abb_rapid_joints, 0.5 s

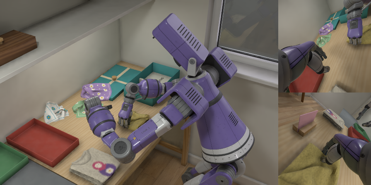R joints 67 17 -52 86 66 -77 -48, 463 33 19, 0 -4 -100, -9 100 -4, 10, tips 15 32 124, 21 56 126, 4 58 126, -12 54 122. L joints 64 54 -30 104 71 -72 -10, 528 241 153, 0 0 -100, -76 65 0, 30, tips 15 -24 124, 21 -69 125, 4 -70 125, -13 -70 121. Torso joints 424. Base. Camera -424 1304 1281, 44 -70 -55, -85 -53 0
T_ROB_R: MoveAbsJ [67.3,16.9,-51.7,86.1,66.5,-76.7,-47.7], vmax, fine, tool0;
T_ROB_R: g_MoveTo 10.1;
T_ROB_R: Set_thumb [14.9,31.8,124.2];
T_ROB_R: Set_index [21.2,56.1,125.5];
T_ROB_R: Set_middle [4.1,57.7,125.5];
T_ROB_R: Set_ring [-12.3,54.5,122.0];
T_ROB_L: MoveAbsJ [64.2,54.0,-29.7,104.0,71.3,-72.0,-10.2], vmax, fine, tool0;
T_ROB_L: g_MoveTo 30.2;
T_ROB_L: Set_thumb [15.4,-24.4,124.1];
T_ROB_L: Set_index [21.2,-69.5,125.3];
T_ROB_L: Set_middle [3.9,-69.8,125.2];
T_ROB_L: Set_ring [-12.9,-69.8,121.3];
Set_torso [423.8];
Set_base [0.0,0.0,0.0];

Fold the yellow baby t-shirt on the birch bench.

T_ROB_R: MoveAbsJ [66.9,17.2,-51.4,85.6,67.0,-76.3,-48.7], vmax, fine, tool0;
T_ROB_R: g_MoveTo 0.0;
T_ROB_R: Set_thumb [15.0,35.1,124.5];
T_ROB_R: Set_index [21.4,46.4,124.2];
T_ROB_R: Set_middle [4.0,47.3,124.8];
T_ROB_R: Set_ring [-12.4,47.4,121.6];
T_ROB_L: MoveAbsJ [64.4,54.0,-29.8,103.9,71.3,-72.0,-10.2], vmax, fine, tool0;
T_ROB_L: Set_thumb [15.3,-23.6,123.8];
T_ROB_L: Set_index [21.3,-69.4,125.3];
Set_base [-0.1,0.0,0.0];
